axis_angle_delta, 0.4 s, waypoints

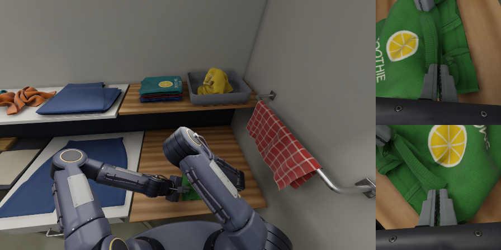R 341 -147 806, 26 34 -90, 79 -62 0, 4. L 343 -24 803, 18 -65 -73, -86 25 -44, 3. Base. Head -5 43. Camera 55 -6 1552, 72 -6 -69, -8 -100 0

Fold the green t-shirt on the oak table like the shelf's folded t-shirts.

right position: 2.7 0.1 5.5; rotation: 0.56 -0.80 -0.21 2.5; gripper: 0.2
left position: 2.9 -0.1 5.6; rotation: -0.10 0.43 0.90 6.9; gripper: 0.2
base: 0.0 0.0 0.0
head: 0.1 0.0
